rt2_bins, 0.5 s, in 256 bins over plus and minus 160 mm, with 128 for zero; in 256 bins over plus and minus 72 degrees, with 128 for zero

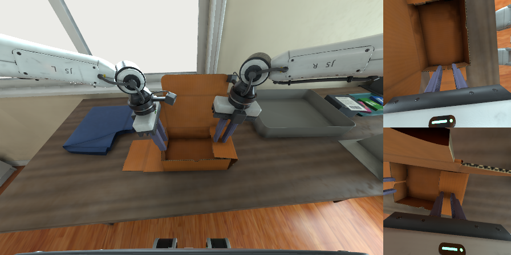R 447 -107 899, 0 16 -99, 2 -99 -16, 22. L 437 108 883, 0 -14 -99, -100 -4 1, 32. Base. Head 0 47. Camera 148 1 1277, 68 0 -73, 0 -100 0

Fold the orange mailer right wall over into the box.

0 128 116 129 111 128 128 117 128 128 128 128 128 128 192 128 128 128 128 128
